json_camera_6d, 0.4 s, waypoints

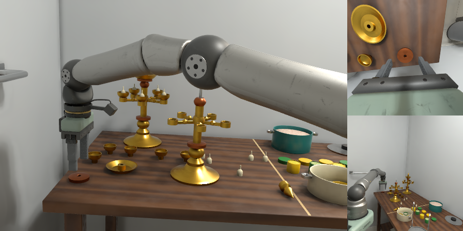R -248 117 856, -5 97 23, -6 22 -97, 72. Base. Camera 376, 5 -97 -23
{"arm": {"position": [-0.248, 0.117, 0.856], "rotation": [0.997, 0.067, -0.050, -0.064, 0.224, -0.972], "gripper": 0.072}, "base": [0.000, 0.000, 0.000]}

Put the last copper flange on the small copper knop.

{"arm": {"position": [-0.250, 0.157, 0.866], "rotation": [0.997, 0.066, -0.050, -0.064, 0.225, -0.972], "gripper": 0.072}, "base": [0.000, 0.000, 0.000]}
